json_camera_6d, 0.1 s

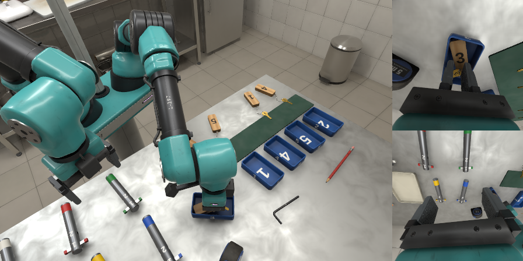R -218 99 504, 8 66 75, 60 -63 49, 94. L 44 188 626, 3 68 73, 3 -73 68, 19. Camera 1491, -8 -66 -75
{"right": {"position": [-0.218, 0.099, 0.504], "rotation": [-0.794, -0.410, 0.449, 0.603, -0.629, 0.491], "gripper": 0.094}, "left": {"position": [0.044, 0.188, 0.626], "rotation": [-0.999, -0.003, 0.038, 0.028, -0.734, 0.679], "gripper": 0.019}}

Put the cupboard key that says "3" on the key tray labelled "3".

{"right": {"position": [-0.218, 0.099, 0.504], "rotation": [-0.794, -0.410, 0.449, 0.603, -0.629, 0.491], "gripper": 0.094}, "left": {"position": [0.045, 0.190, 0.623], "rotation": [-0.996, 0.074, -0.057, -0.092, -0.686, 0.722], "gripper": 0.013}}
